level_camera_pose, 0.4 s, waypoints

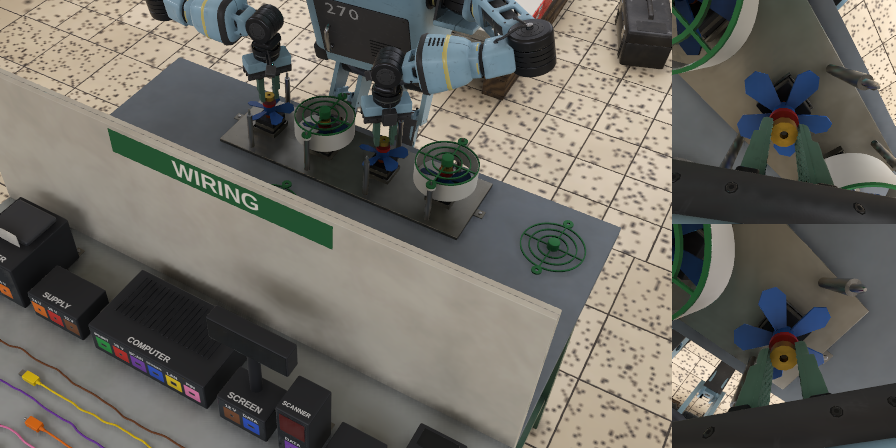R -153 1329 1695, 0 100 0, -92 0 -40, 25. L 130 1329 1528, 0 100 0, 98 0 18, 25. Base. Camera 1445, 1 73 69, 100 -1 0
R462832674500600500408500460025 L533832632500600500598500518025 B500500500

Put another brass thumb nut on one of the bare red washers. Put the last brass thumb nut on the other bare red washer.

R462832673500600500411500545017 L533832632500600500578500437017 B499499500
